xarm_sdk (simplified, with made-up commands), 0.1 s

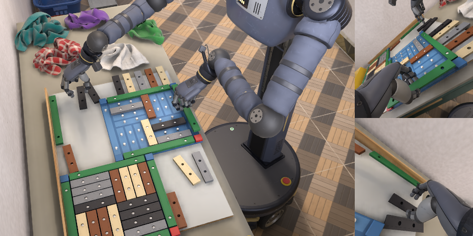R 608 -335 788, -1 0 -100, 95 -33 -2, 36, tips 15 21 124, 24 72 126, 6 73 126, -10 40 66, -22 39 60. L 323 -52 791, 2 -1 -100, -96 28 -2, 19, tips 15 -30 124, 24 -64 125, 6 -64 125, -11 -43 56, -22 -42 51. Base. Camera 909 758 1810, -38 -56 -74, -83 56 0
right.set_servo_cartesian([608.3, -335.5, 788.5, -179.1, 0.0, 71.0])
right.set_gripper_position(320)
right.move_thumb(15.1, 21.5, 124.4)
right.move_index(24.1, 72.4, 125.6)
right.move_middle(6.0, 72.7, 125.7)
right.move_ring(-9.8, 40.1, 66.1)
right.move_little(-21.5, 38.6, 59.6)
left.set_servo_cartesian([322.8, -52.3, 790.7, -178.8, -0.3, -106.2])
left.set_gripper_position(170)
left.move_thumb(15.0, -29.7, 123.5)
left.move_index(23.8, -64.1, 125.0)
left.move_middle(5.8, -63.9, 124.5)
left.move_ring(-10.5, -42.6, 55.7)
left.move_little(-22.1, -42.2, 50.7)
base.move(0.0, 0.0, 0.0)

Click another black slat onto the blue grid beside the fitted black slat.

right.set_servo_cartesian([608.5, -335.6, 784.8, -179.2, 0.1, 70.7])
right.set_gripper_position(319)
right.move_thumb(15.0, 21.6, 124.4)
right.move_index(24.3, 72.8, 126.1)
right.move_middle(6.3, 73.0, 125.8)
right.move_ring(-9.9, 40.2, 65.9)
right.move_little(-21.3, 38.6, 59.7)
left.set_servo_cartesian([322.9, -52.3, 789.6, -178.8, -0.3, -106.3])
left.set_gripper_position(36)
left.move_thumb(17.0, -52.2, 115.5)
left.move_index(21.8, -53.1, 122.0)
left.move_middle(5.8, -51.9, 119.5)
left.move_ring(-10.6, -42.4, 56.2)
left.move_little(-21.6, -42.2, 50.7)
